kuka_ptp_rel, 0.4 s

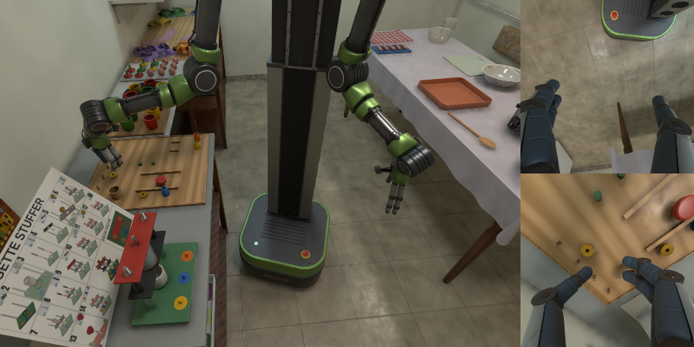R joints 51 8 79 -35 -66 -117, 336 -620 112, 0 1 -100, 27 96 1, 42, tips 0 -30 145, 12 29 147, -12 29 147. L joints 47 -18 90 -28 -100 -45, 171 390 24, 0 0 -100, -100 0 0, 126, tips 0 75 145, 12 -74 147, -12 -74 147. Torso joints 816. Base. Camera 941 119 809, -69 -19 -70, -25 97 -2

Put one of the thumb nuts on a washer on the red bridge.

R: PTP_REL {A1 2.76, A2 4.31, A3 -11.13, A4 -2.32, A5 4.96, A6 5.56}
R: GRIP(41.4)
L: PTP_REL {A1 0.09, A2 0.00, A3 -0.03, A4 -0.03, A5 0.05, A6 -0.07}
